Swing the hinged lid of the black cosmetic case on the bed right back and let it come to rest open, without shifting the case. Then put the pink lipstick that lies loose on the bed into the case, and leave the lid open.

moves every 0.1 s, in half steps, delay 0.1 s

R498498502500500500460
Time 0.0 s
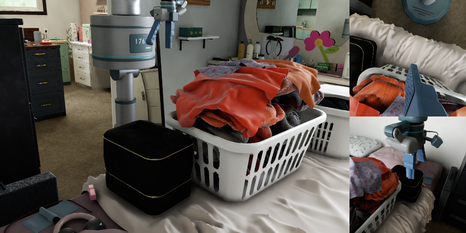C518 R491533584500600501572500569090e472380614

R493504491500504500460
R485514474500512500460
R474524455500530500476
R469528443500554500500
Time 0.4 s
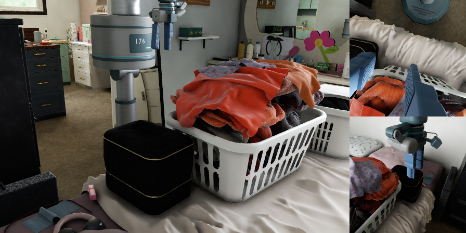C518 R489535580500600501576500565049e471382612

R467530442498572500500
R469530445498578500500
R469528447498578500500
R469528447498578500500
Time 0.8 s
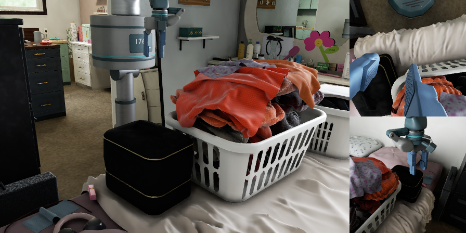C518 R483542567500600501598500519045e468389602

R469528445498578500500
R471528447498578500500
R471528447498578500500
R471528447498576498500
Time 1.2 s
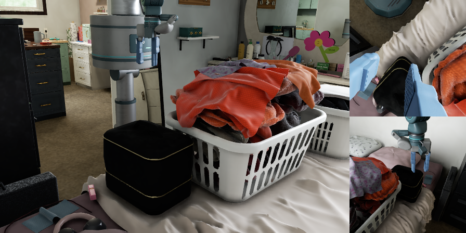C518 R476549556500600501593500463045e464396594

R474526449493572493500
R478522454488564485500
R484516464488552481500
R486512471488542481500
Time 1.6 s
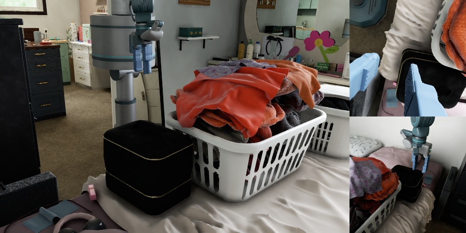C518 R471555545506600495563492423045e459402587

R491508479490532485500
R492508485493524489500
R494506487495520489500
R492506487495520489500
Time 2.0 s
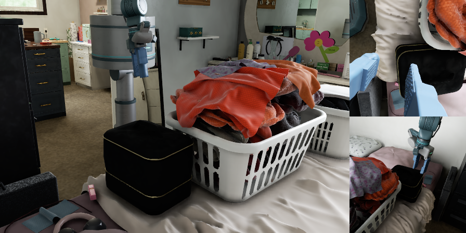C518 R469557540514598487544482412045e454405584

R492504485495522489500
R492504487497522488500
R494504485496522486500
R494508483496524482500
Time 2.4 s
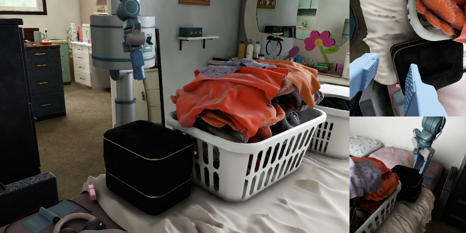C518 R468559536520596482528477407045e450407583

R491510477495532478500
R484512468495542472500
R481516460496550464500
R478520454499556456500
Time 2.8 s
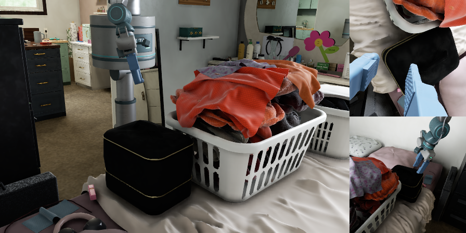C518 R465562530530592473499472404045e445411579

R478520450500558450500
R478520448504558447500
R477520446505554445500
R477522444503546443500
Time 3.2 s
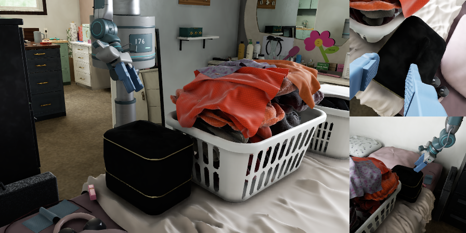C518 R461567519546579459452483414045e434422574

R478520452500534454500
R479516462499518472500
R489508477499508488500
hold
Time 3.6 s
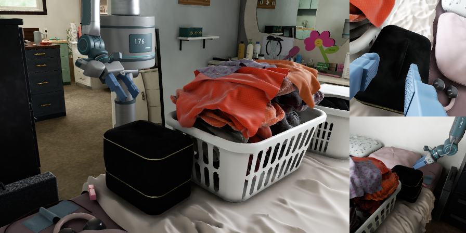C518 R456571509556565449433499426045e424437570

hold
R500496504
hold
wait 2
R501494506
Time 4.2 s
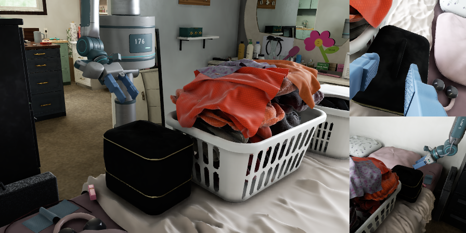C518 R456572509556564448432500427045e424438570

hold
hold
hold
R508514497493500493500
R519534490486500484500
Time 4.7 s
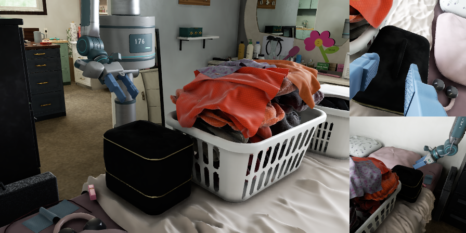C518 R456571509556564448432500427045e424438570

R532560478475500473500
R541568471465500464500
R545560472467500464500
R541540473472502469500
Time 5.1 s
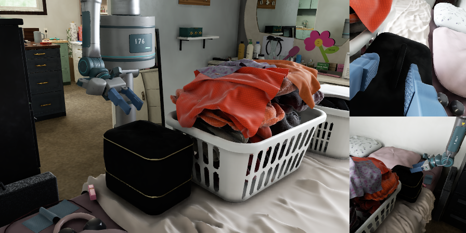C518 R462582504566545440432500426045e423461569

R534524478484502482500
R525518487
R513506492
hold
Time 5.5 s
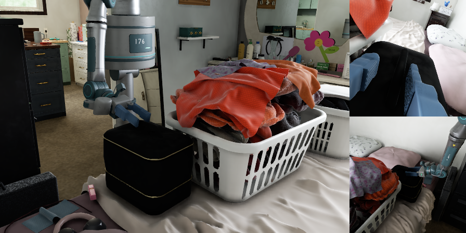C518 R469589499571528435432501427045e427481571

hold
hold
R505496507498500500465
R509496511
hold
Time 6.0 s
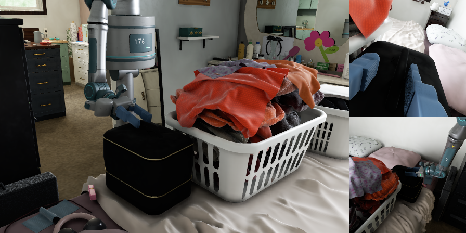C518 R470590499570527434432500427045e428481571

hold
hold
hold
R503496506500500500494
hold
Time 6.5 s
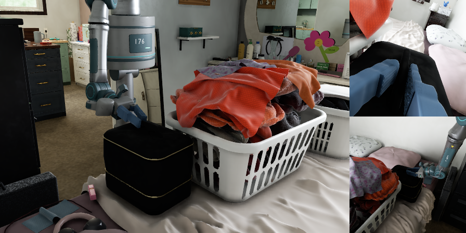C518 R471590499570527434431500427015e428481571

hold
R502498504500498500500
hold
hold
R506482499507498507500
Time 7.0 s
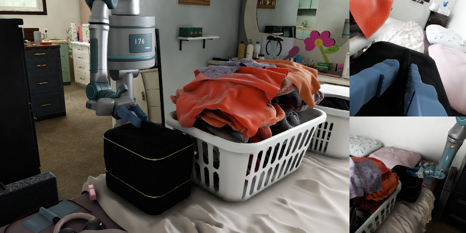C518 R471590500570527434431500427015e428481571

R511464495514498516500
R519446488523498525500
R526438481526498529500
R531436476528498529500
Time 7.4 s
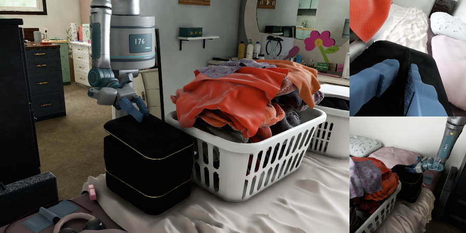C518 R473583498565545439431500427015e432467568

R533440474528498529500
R533446474526498529500
R533452474523498527500
R529460476519498522500
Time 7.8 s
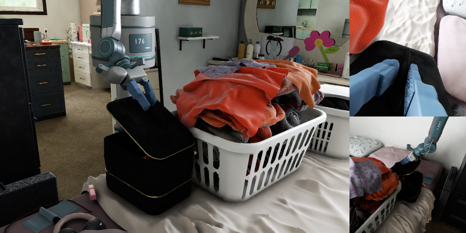C518 R479572492553569451432501427015e441444569

R526468481514500516500
R520474485512500513500
R518478486509500511500
R517480488509500509500
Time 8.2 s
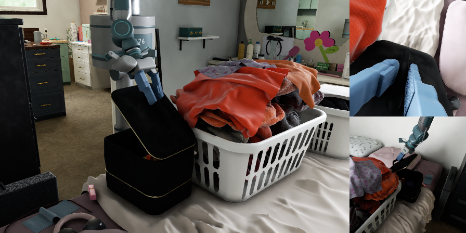C518 R484567488543581461432501427015e449438571

R517480488507500509500
R517482488507500509500
R516482486507500509500
R518482486509500509500
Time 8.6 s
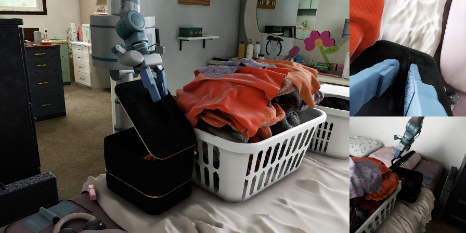C518 R487564484535588468432500427015e454438571

R520482483509500511500
R524482481512500513500
R525482477514500514500
R524484479514500514500
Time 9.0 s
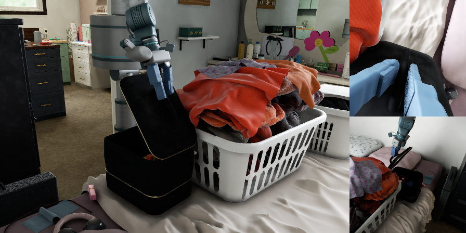C518 R491562481527593475432500427015e457442571

R518486484509500511500
R509490493503500506500
hold
R498494502498500498500
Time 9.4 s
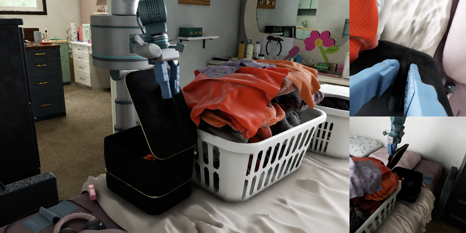C518 R495561478520596482432500427015e461452571

hold
hold
R500494502
R500494502498500498524
hold
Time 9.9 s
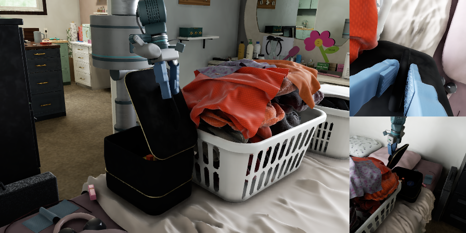C518 R494561477520596482432500427015e461452571

hold
hold
hold
hold
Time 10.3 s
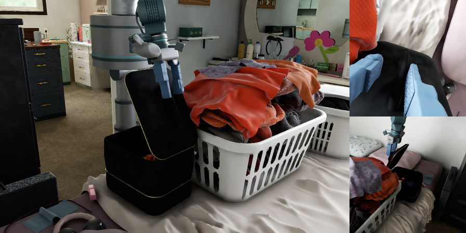C518 R494560477521596481431500427039e461452571

R495486507
R483464512
R472438517498500496500
R461420529493500491500
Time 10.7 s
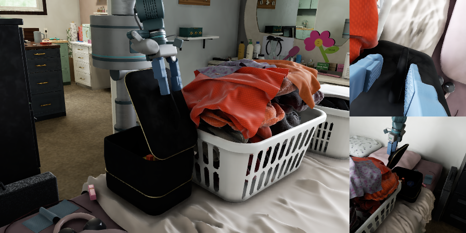C518 R492554478522596480432500427039e459442572

R454412538486498486500
R451416546484498484500
R451434546486500484500
R455458544488500485500
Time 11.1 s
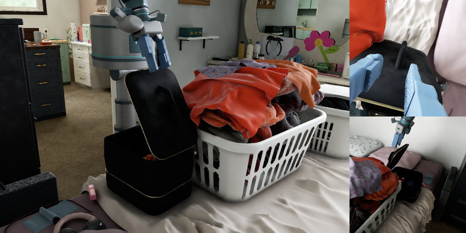C518 R483539485530591471432500427039e453421576

R459482541490500487500
R462498539491498489500
R466508536491498489500
R468516536493500489500
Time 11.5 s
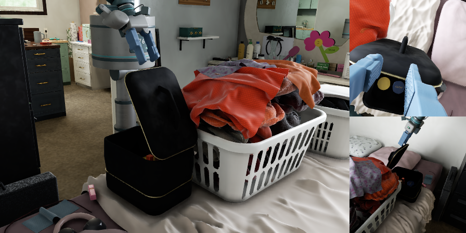C518 R474536493538585464432500427039e445410580

R470524534493500491500
R473534529491500491500
R480548521489500489500
R493560509491500491500
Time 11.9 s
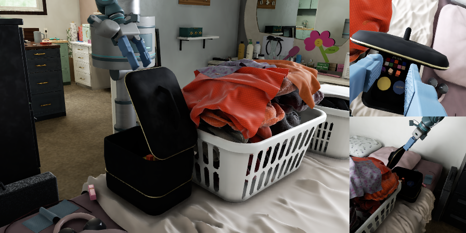C518 R468543499544580459431500427039e439410579

R509554493493500495500
R530526478
R543496469
R546474464
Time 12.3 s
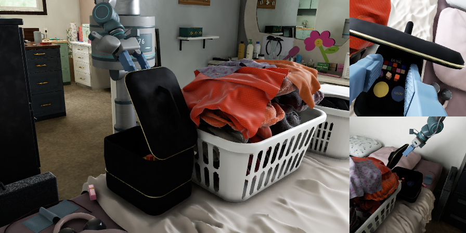C518 R472552496547577456431500427039e439420575

R548464460
R551460454
R558464449
R560470448
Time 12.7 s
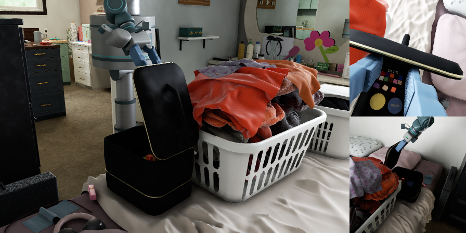C518 R482545486547577456431500427039e445421575

R562476446
R564482446
R562486446
R555492453
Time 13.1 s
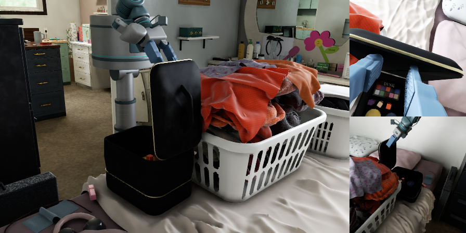C518 R495542474547577456432500427039e452427574

R546496460
R537498469
R529500476
R522500483
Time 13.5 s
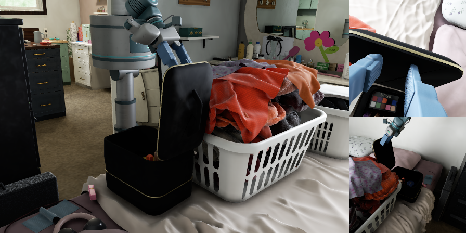C518 R504542465547577456432500427039e457438572

R515498490
hold
hold
hold
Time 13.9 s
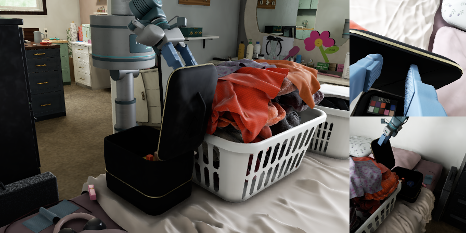C518 R507542463547577456431500427039e459443572

hold
R500498504
R501498506
hold
hold
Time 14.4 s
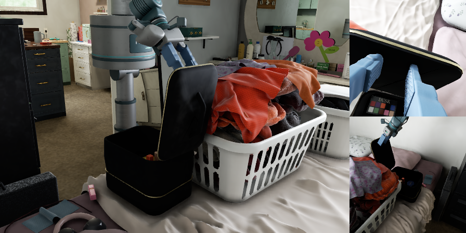C518 R507543463547577456431500427039e459443572

hold
R481496522
R459496541
R430496557506502501500
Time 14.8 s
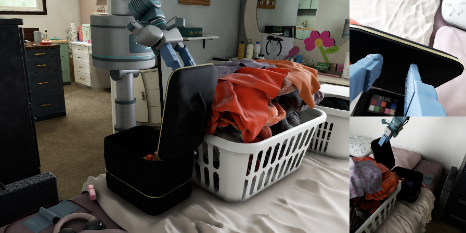C518 R505543465547577456431500427039e458441572

R411500563515506504500
R398504553523510507500
R392508537529514511500
R382512524534516514500
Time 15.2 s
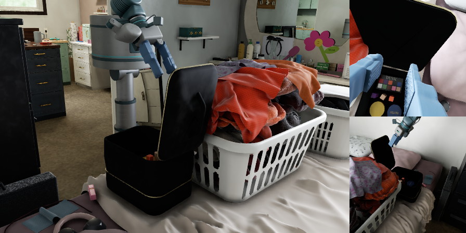C518 R486543476542582462428506431039e450428573

R374512521536518518500
R366512522537520520500
R364510522535522522500
R362510523535524522500
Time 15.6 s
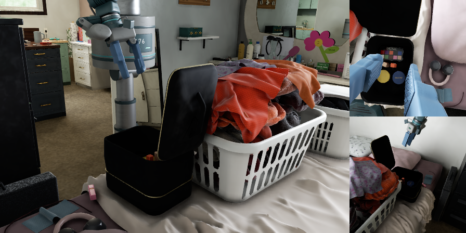C518 R460546480529594480419513443039e441429572

R363510521533524524500
R367510520531522522500
R380508521527518521500
R409506517516512514500
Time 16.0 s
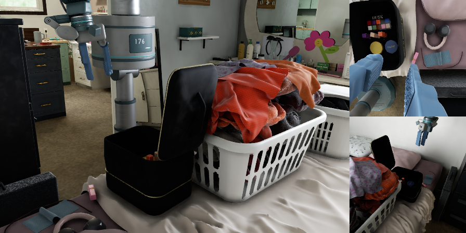C518 R433549483514599498409512459039e431438570

R443502511507506509500
R473498507
R491498505
hold
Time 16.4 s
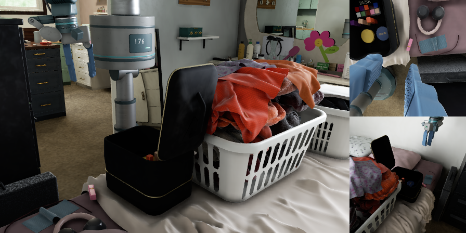C518 R423549485509600503407509463039e426444569

hold
hold
R499500506
R501506506e502522498
R500514504e500534498
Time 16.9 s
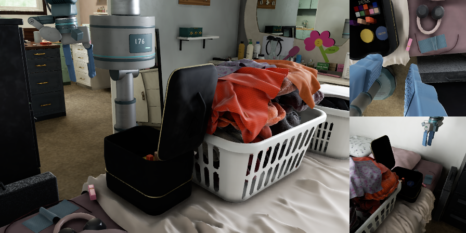C518 R423550485508600503407509463039e426444569

R500522504e500542498
R500528504e500546498
R501536506e500552498
R500542504e500558498
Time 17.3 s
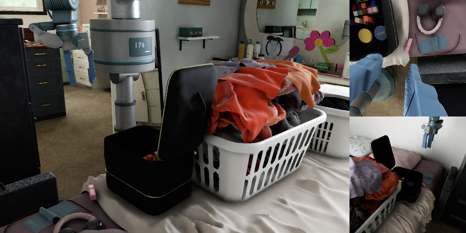C518 R423555485508600503407509463039e426449569

R498548504e500564498
R498546504e500562498
R501546506e500562498
R500542504e500558498
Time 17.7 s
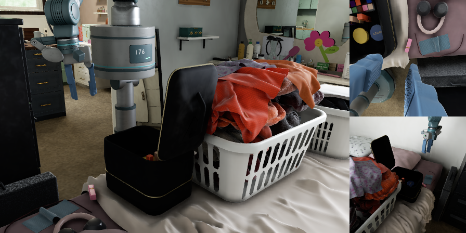C518 R423566485508600504407509463039e426459569

R500538504e500556498
R500538504e500558498
R500540504e500558498
R500540504e500556498
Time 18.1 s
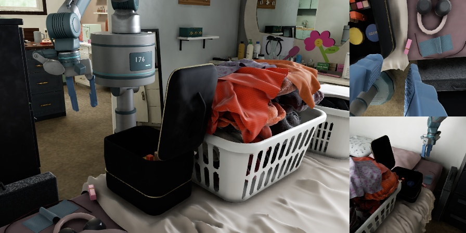C518 R423575485508600503407509463039e426469569

R500536504e500552498
R500536504e500554498
R500538504e500556498
R500538504e500556498
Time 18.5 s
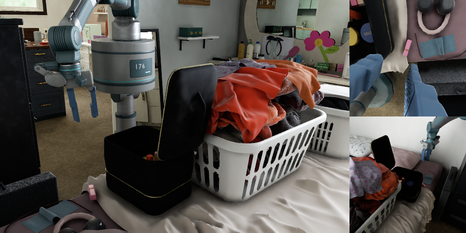C518 R423584485508600503407509463039e426478569

R500542504e500558498
R500540504e500556498
R498538504e500554498
R498536504e500552498
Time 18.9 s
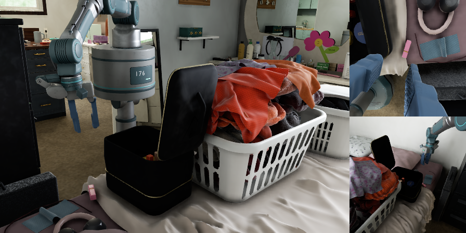C518 R423594485508600503407509463039e426489569

R500538504e500554498
R500536504e500554498
R500540504e500556498
R500536504e500552498
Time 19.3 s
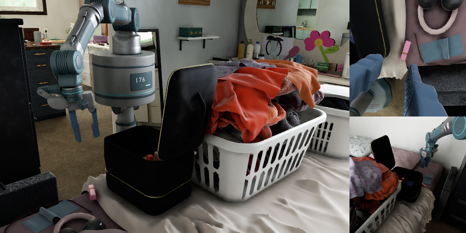C518 R423601485508600503407509463039e426495569

R500534504e500550498
R500536504e500552498
R500538504e500554498
R500538504e500554498
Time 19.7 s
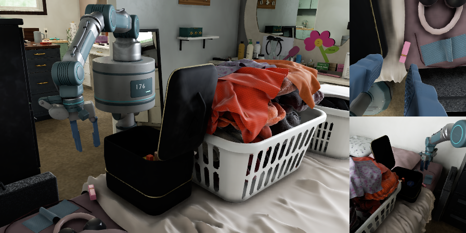C518 R423610485508600503407509463039e426504569

R500540504e500556498
R500544504e500560498
R500542502e500560498
R500540504e500556498
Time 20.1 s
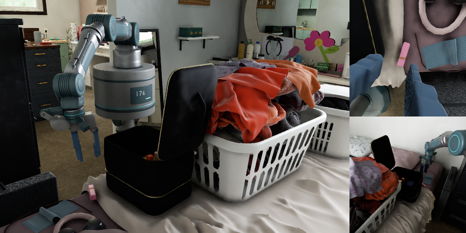C518 R423619485508600503407509463039e426513569

R498542504e500556498
R498542504e500556498
R500540502e500556498
R500536502e500552498
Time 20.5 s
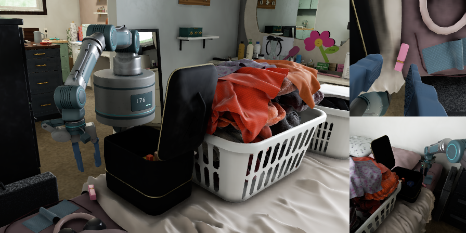C518 R423630485508600503407509463039e426525569

R500530504e500546498
R500526504e500542500
R500522504e500538500
R500512504
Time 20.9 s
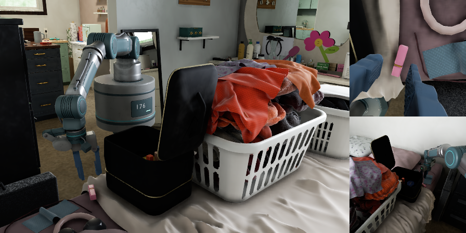C518 R423637485508600503407509463039e426532569

R500504504e500520498
hold
R500502504
hold
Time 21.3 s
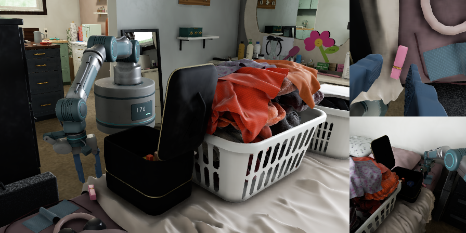C518 R423638485508600503407509463039e426533569

hold
hold
R499524512
R500550520
